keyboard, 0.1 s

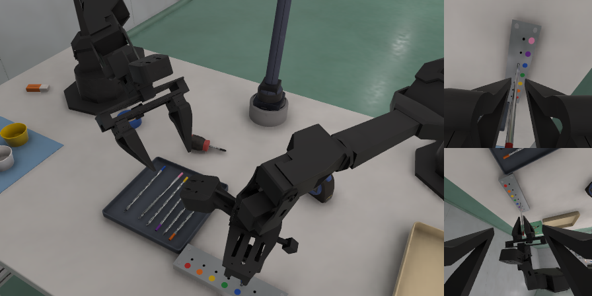R -83 428 470, 45 72 -53, 77 -2 64, 66. L 33 543 351, -16 98 11, -38 4 -92, 18. Camera 637, 0 66 75, 100 0 0

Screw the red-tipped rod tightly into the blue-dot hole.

R> x1 L> q10 x1
